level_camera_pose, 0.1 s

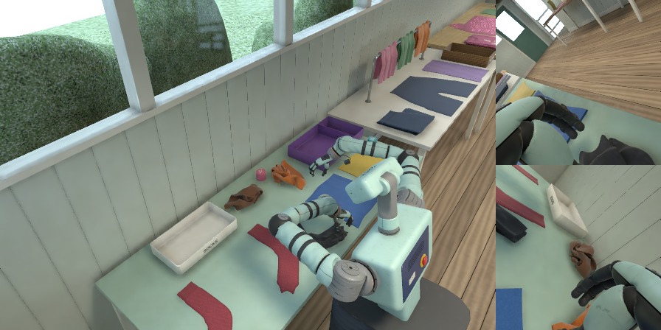R 297 1139 1443, -17 99 -2, -98 -17 -12, 40, tips 13 13 104, 18 65 105, 3 66 105. L 375 1229 1166, 3 100 1, -89 3 -46, 46, tips 13 -10 105, 18 -69 105, 4 -69 105. Base. Camera 1267, -3 59 80, 100 5 0
R574785611483599498402483488040t500500500i500500500m500500500 L594807542503600501411503454046t500500500i500500500m500500500 B500500500

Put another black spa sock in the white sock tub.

Ri500499500 L593802541503600502412504452049t500502500i500498500m500499500
